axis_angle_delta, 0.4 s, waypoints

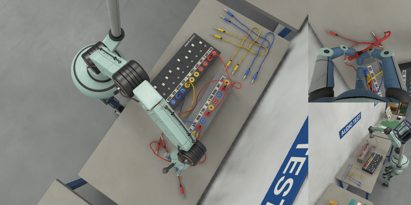R 538 -211 1051, -7 -25 -96, -62 77 -15, 6, tips 0 -19 133, 6 5 131, -5 4 132. Base. Camera 433 -218 2143, -11 17 -98, 84 54 0

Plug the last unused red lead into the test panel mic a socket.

position: -7.8 4.7 7.2; rotation: -0.52 0.36 0.77 23.1; gripper: 0.3; thumb: 0.0 1.7 -1.1; index: -1.7 -1.2 -1.7; middle: 1.8 -1.3 -1.8
base: 0.0 0.0 0.0
